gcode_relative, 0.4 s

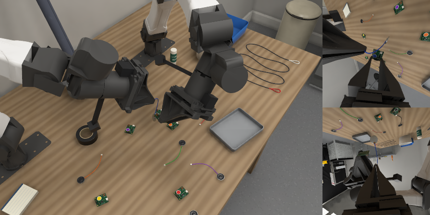R 322 -28 181, 36 82 -45, -92 38 -4, 3. L 367 -25 145, -7 -62 -78, 28 74 -61, 24. Camera 634 -379 692, -41 52 -75, 79 62 0

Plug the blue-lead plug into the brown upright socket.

T1 G91 G1 X3.3 Y2.4 Z-3.1 A0.2 B0.0 C0.0 S0.0
T2 G91 G1 X0.0 Y0.1 Z0.0 A0.0 B0.0 C0.0 S13.5
